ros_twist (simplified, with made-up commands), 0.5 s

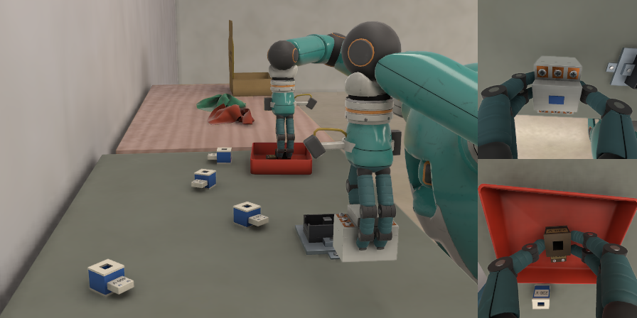R 411 -251 889, -1 5 -100, -6 100 5, 32, tips 0 -25 145, 12 25 146, -12 25 146. L 366 431 948, -1 2 -100, 5 -100 -2, 47, tips 0 32 145, 12 -32 146, -12 -32 146. Base. Camera 543 1149 1237, -1 -97 -26, -100 2 -1

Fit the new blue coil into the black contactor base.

right_twist: {linear: {x: 0.050, y: -0.010, z: 0.095}, angular: {x: -0.02, y: 0.00, z: -0.04}}
right_gripper: {position: 0.054}
right_thumb: {thumb_x: 0.000, thumb_y: -0.023, thumb_z: 0.000}
right_index: {index_x: 0.000, index_y: 0.020, index_z: 0.000}
right_middle: {middle_x: 0.000, middle_y: 0.020, middle_z: 0.000}
left_twist: {linear: {x: 0.000, y: 0.000, z: 0.000}, angular: {x: 0.00, y: 0.00, z: 0.00}}
left_gripper: {position: 0.032}
left_thumb: {thumb_x: 0.000, thumb_y: 0.000, thumb_z: 0.000}
left_index: {index_x: 0.000, index_y: 0.000, index_z: 0.000}
left_middle: {middle_x: 0.000, middle_y: 0.000, middle_z: 0.000}
cmd_vel: {linear: {x: 0.000, y: 0.000}, angular: {z: 0.000}}
